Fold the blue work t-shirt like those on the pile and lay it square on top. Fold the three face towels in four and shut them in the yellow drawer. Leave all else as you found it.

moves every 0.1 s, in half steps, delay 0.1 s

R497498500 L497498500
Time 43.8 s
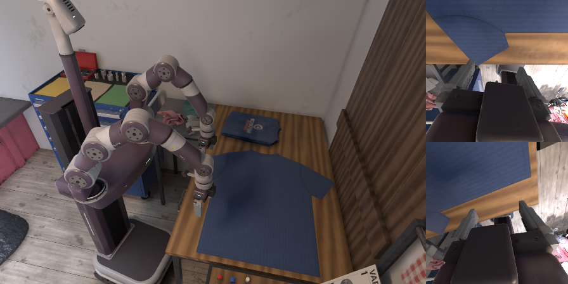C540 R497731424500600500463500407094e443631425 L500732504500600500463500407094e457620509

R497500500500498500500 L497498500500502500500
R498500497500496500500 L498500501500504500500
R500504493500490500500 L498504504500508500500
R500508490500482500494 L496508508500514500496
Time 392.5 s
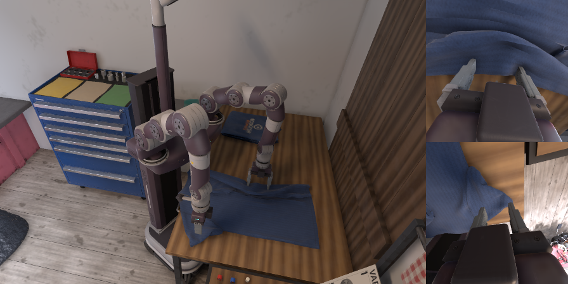C540 R494745409499600500478500402048e486619418 L567766484497599485402500519090e566639494

L501502522
L504502522
L504502522
L501502522
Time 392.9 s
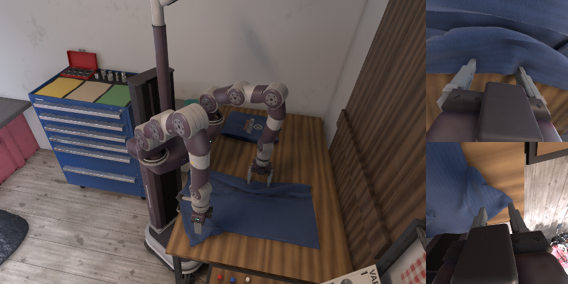C540 R494745409499600500478500402048e486619418 L568766488497599484402500519090e569640497

L501502522
L502502523
L502502523
L501502522501498502500
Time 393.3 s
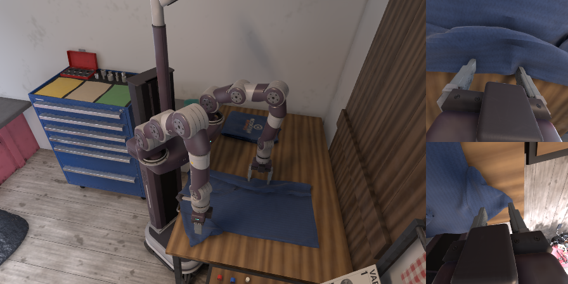C540 R494745409499600500478500402048e486619418 L569766493497599484402500519090e571640501

L501502522
L499502516
hold
hold
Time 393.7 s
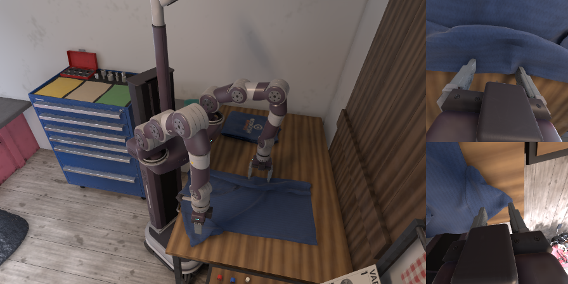C540 R494745409499600500478500402048e486619418 L570766496497599484402500519090e572640505

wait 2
R501498509500498500500 L495500504
R503498518500494500494 L495494504
R507498530502488499500 L497484502
R512500543503482498490e512502526 L497476502e497490500
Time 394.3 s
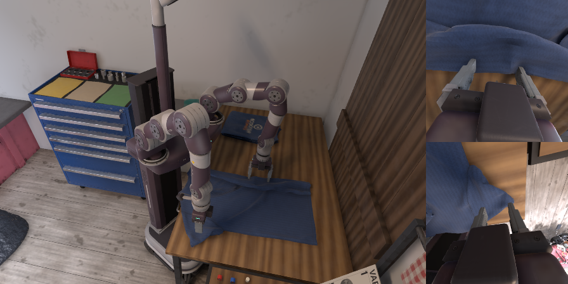C540 R495745410499600500480500402042e487619419 L570766496497599485402500518090e572639505

R516502560508476497500e498508548 L497468502e492468506
R519502573509470496490e502504553 L494464505
R522502585509466496500e505508561 L491468504500502500500e492482503
R523504582509466496494e502510560 L491476504e491480504
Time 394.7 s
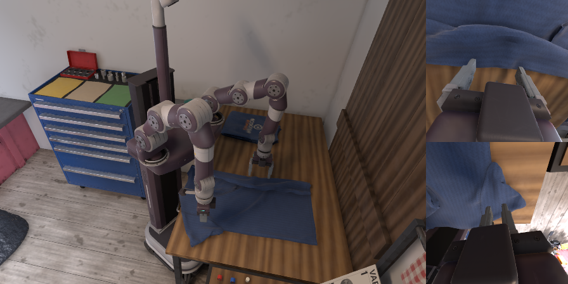C540 R498746423500600504498504400022e489620428 L569759497497599485402500518090e570633506

R523504580510468493500 L488486501e492488503
R523504582510468490496 L482496499498500501500e494496499
R524504587510470490500 L468498494496500501500
R524506591510470490497 L456498490494500502500
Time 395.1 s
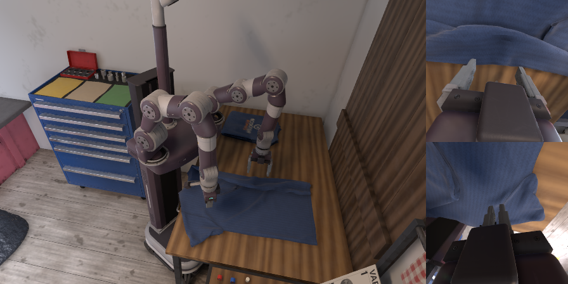C540 R504747441503599510523509403012e489622442 L567756497496599484402499519090e568630506

R523508590510470490500 L449498485494500502500
R522512588511470487500 L444498481496500501500
R520514582511470487500 L446498480496500501500
R517516574512470489491 L449500480494500502500
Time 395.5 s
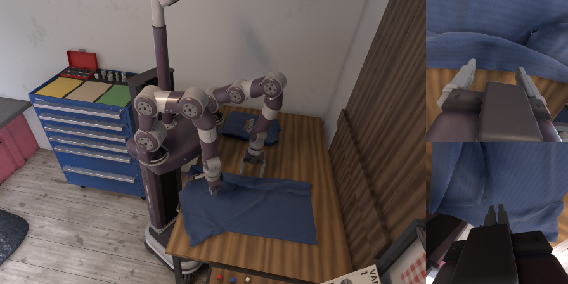C540 R509750460507598517544512411008e486627455 L557756493496598481402499519090e565630501

R513522562510474490500 L457502482494500502500
R511528549509478491500 L468506484496500501500
R506536532505488494500 L479518488
R501540519503496498500 L489530491
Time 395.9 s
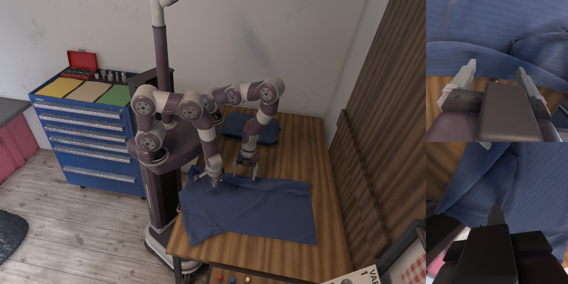C540 R512756474509597524562514423000e484634461 L548757489495597477402500519090e562633493

R500534510e518530504 L492526493
R502522506 L495516496
L497506500
R498500501 Le493500510
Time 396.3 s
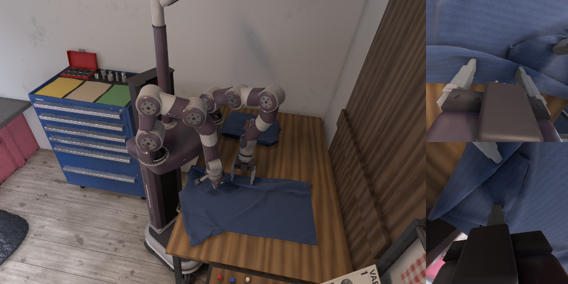C540 R513763477509596526564514424000e487641463 L546762487495597477402499519090e563640489

Le491498511
R497500500 Le491496511
Le491496511
Le491498511
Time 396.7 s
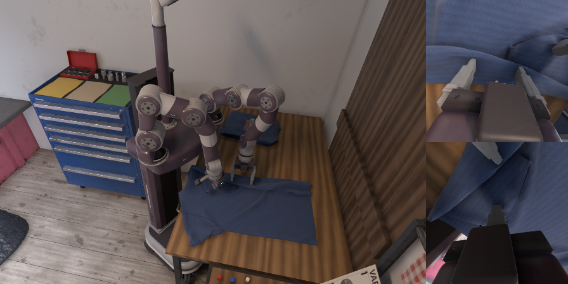C540 R513763477509596526564514424000e487642463 L546762487495597477402499519090e563640489

Le491498511
Le491498511
R497498500 Le491498511
Le491498511
Le491498511
Le491498511
Le491498511
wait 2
R497500500
R497504500
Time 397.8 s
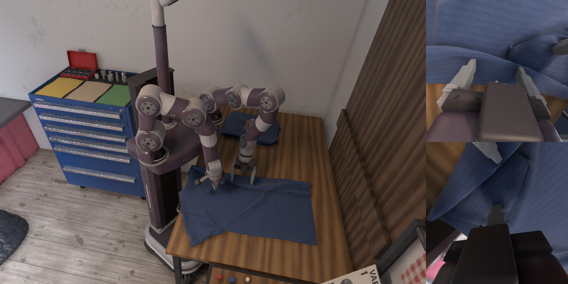C540 R513763477509596526564514424000e486642463 L546762487495597477402499519090e563640489

R498504501
R498504501
R498504501
R497504500
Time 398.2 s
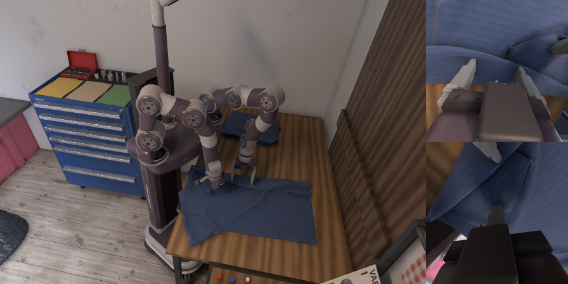C540 R513764477509596526564514424000e487643463 L546762487495597477402499519090e563640489

R497504500
R500504500
R500502500
R498502501
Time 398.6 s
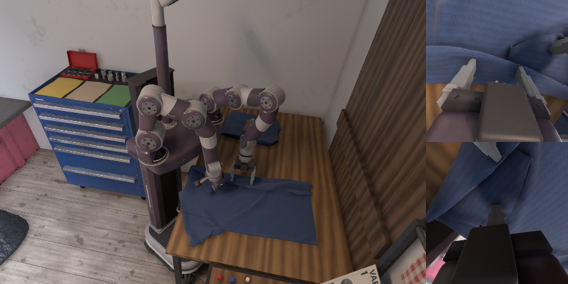C540 R513766477509596526564514424000e487644463 L546762487495597477402499519090e563640489

R498502501
hold
R497502500
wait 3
R498504501 L498500501
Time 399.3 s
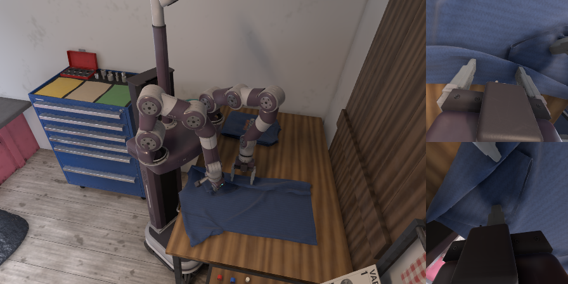C540 R513766477509596526564514424000e487644463 L546762487495597477402499519090e563640489

hold
L498500501
L498502501
hold
L499500498
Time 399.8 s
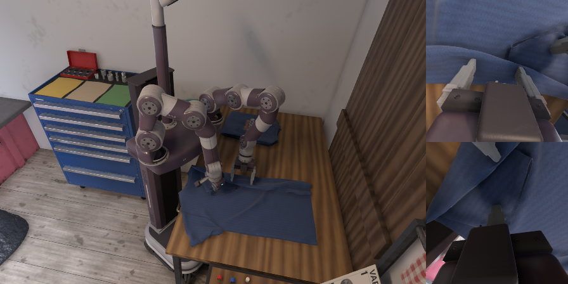C540 R513766477509596526564514424000e487644463 L546763487495597477402499519090e564640489

L499500498
hold
L498502501
hold
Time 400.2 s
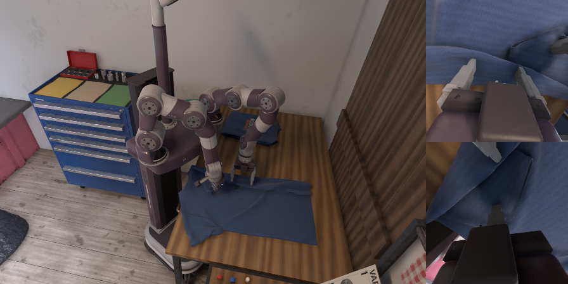C540 R513766477509596526564514424000e487644463 L546763487495597477402499519090e564641489

hold
L499500506
L501502512
L503502518
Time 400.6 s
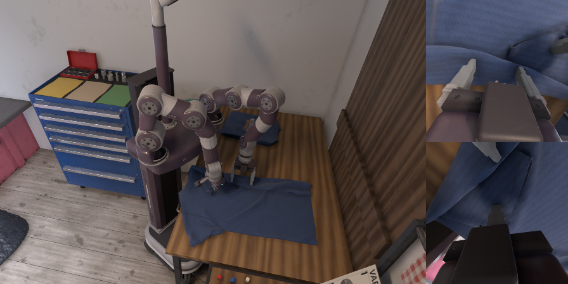C540 R513766477509596526564514424000e487644463 L546764488495597477402499519090e564641490

L503500520
L501500519
L501500519
L503500518
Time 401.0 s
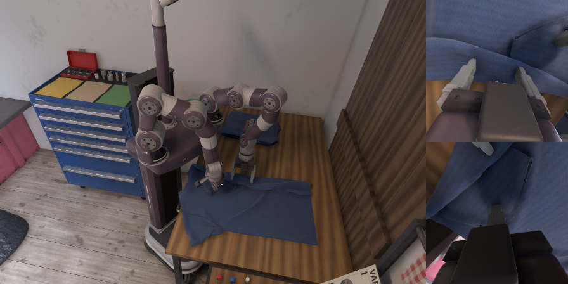C540 R513766477509596526564514424000e487644463 L547764492495597477402499519090e567642494

L503500518
L504502519
L503502520
L501500519
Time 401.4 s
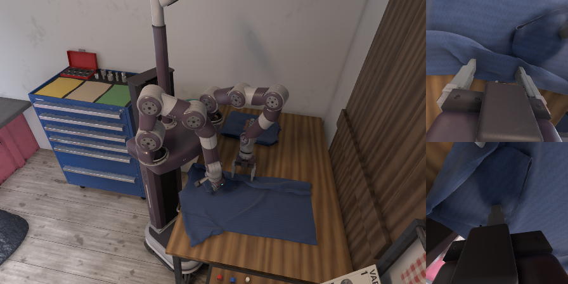C540 R513766477509596526564514424000e487644463 L548765496495597477402499519090e571643498

L501500519500500500500
L503500518
L503502518
L502502516
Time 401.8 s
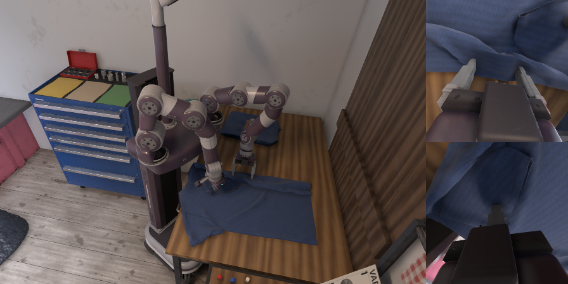C540 R513766477509596526564514424000e487644463 L548765500495597477402499519090e574644504

L500500507
hold
hold
hold
